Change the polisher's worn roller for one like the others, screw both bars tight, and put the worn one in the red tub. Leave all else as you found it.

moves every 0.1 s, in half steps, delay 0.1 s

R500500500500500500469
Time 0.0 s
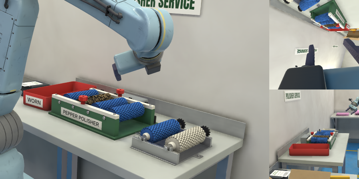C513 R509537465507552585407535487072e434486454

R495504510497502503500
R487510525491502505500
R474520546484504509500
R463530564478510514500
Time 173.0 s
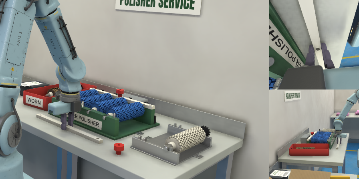C513 R450605533500600500434500425017e422488493

R500490500
R500472500
R500444500
R503414503
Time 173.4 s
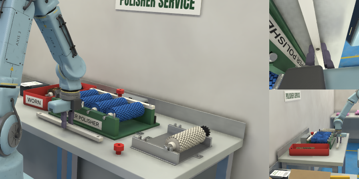C513 R450601533500600500434500425017e420487487

R510402512
R525406526
R534436536
R536482538
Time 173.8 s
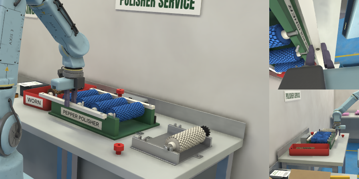C513 R453581537500600500434500425017e418485479

R528506529
R513506515
hold
hold
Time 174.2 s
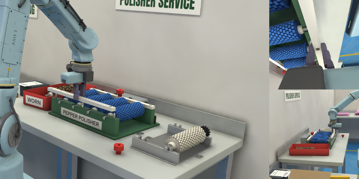C513 R458581542500600500434500425017e420486484

hold
hold
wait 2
R509500511
R519502518
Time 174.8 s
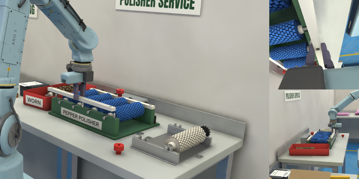C513 R458581543500600500434500425017e420486485

R519508518
R510514512
R505516506
R501516502
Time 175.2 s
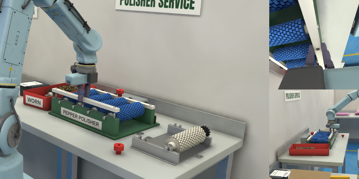C513 R461584546500600500434500425017e422488490

hold
hold
hold
R500508500
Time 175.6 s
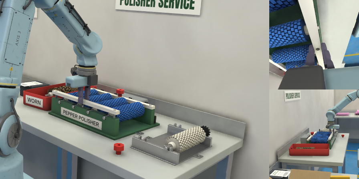C513 R461585546500600500434500425017e422488490

R500516500
R500520500
R500516500
R500510500
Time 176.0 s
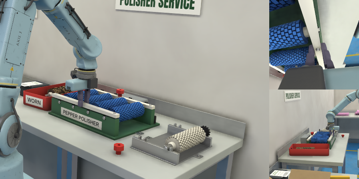C513 R461588546500600500434500425017e422488492

hold
hold
R500502500500498500523
hold
hold
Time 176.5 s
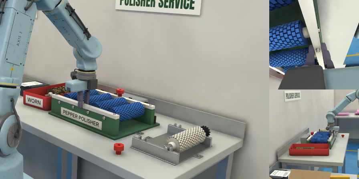C513 R461589546500600500434500425023e423489493

hold
hold
R500500500
R501490502
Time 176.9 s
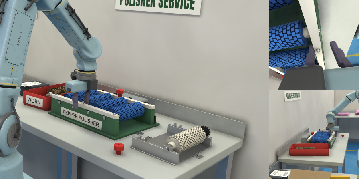C513 R461589546500600500434500424040e423488493

R503470503
R512454487
R530448458
R546460428
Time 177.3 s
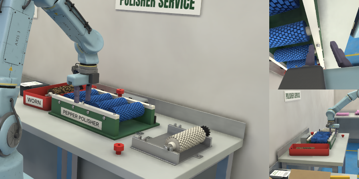C513 R465580542500600500434500424040e422487486

R558482408
R564498400
R562504401500500500500
R563504398
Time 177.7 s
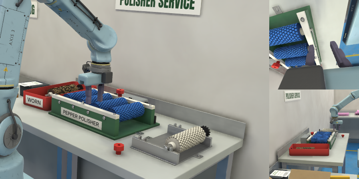C513 R478578521500600500435500424040e423485477

R564504397
R564508402
R562514404
R553534414499500498500
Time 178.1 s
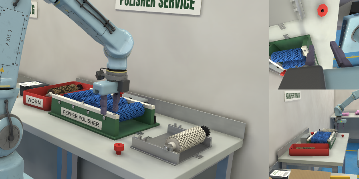C513 R492580499499600500435500424040e427485475

R538564438
R524574463
R511562485
R502540496
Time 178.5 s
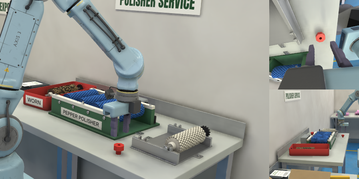C513 R498594489500600500435500424040e437488482

R500516500
hold
hold
hold
hold
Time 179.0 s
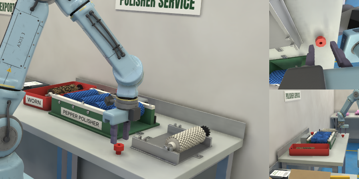C513 R498596489500600500435500424040e438489482

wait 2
R498518501500502500500
R497534500500504500500
R497534497500504500500
R496524495
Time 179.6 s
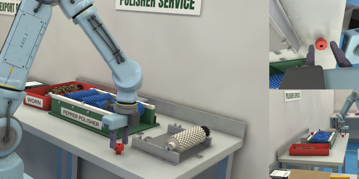C513 R497601489500600500433500426040e441490485

R497512497
hold
R500500500
hold
R500500500500500500460
hold
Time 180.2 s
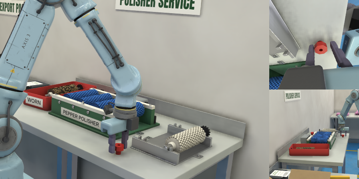C513 R497603489500600500433500426040e442491485

hold
hold
hold
hold
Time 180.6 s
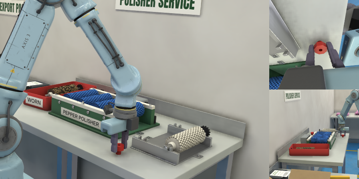C513 R497603489500600500433500426030e442491485

R500498500
R500484500500498500500
R497464500500494500500
R496442501500478500500
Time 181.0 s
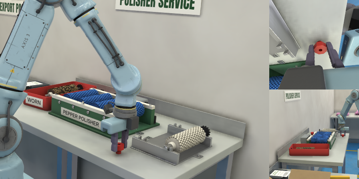C513 R497600489500600500434500425030e439489483

R494424502500458500500
R489408509500436500500
R483404517500420500500
R472430529499406498500
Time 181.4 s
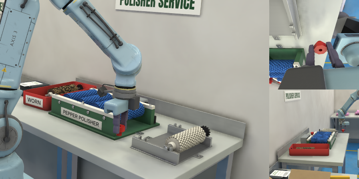C513 R495582490500600500467500406030e427485472

R463464543499398498500
R455486552500394500500
R452496552500394500500
R455500549500394500500
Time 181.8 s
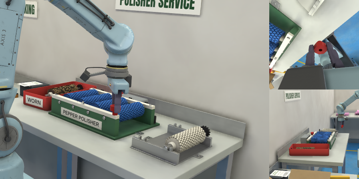C513 R486574499500600500542500409030e421484468

R457500548500392500500
R460500545500394500500
R461500544499396498500
R466502543500396497500
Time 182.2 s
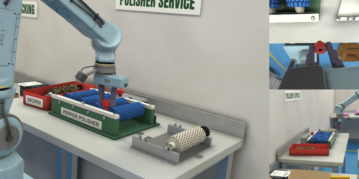C513 R477574510500600500595500469030e419484468

R466500543502394499500
R469500543500394500500
R473500545500394500500
R476500545500396500500
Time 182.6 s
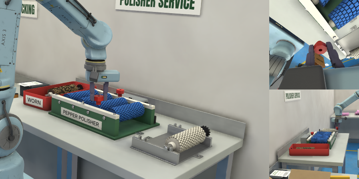C513 R470575520500600500588500548030e419484470

R477500547500396500500
R478500548500396500500
R479500550500394500500
R481498554502396499500
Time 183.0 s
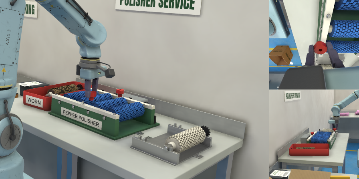C513 R465575530500600499527500596030e420485474

R482500553500404500500
R486500542500426500500
R490500528500450500500
R495500512500474500500
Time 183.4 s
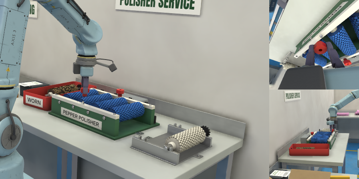C513 R461575540500600500467500595030e421485479

hold
hold
hold
hold
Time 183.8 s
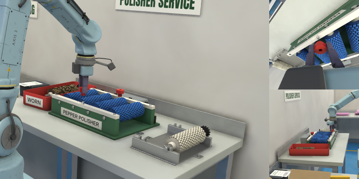C513 R461575541500600500457500590030e422485480

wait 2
R502512499
R502526499
R502530499
R502524499
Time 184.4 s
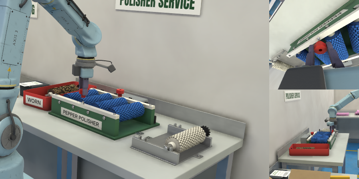C513 R461578541500600499457501590030e423486482

R500518500
R500514500
hold
hold
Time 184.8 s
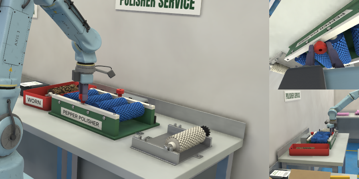C513 R461581541500600500457500590030e423486483

R499506498500532500500
R493506498501564502500
R490506498501582502500
R490504498501590502500
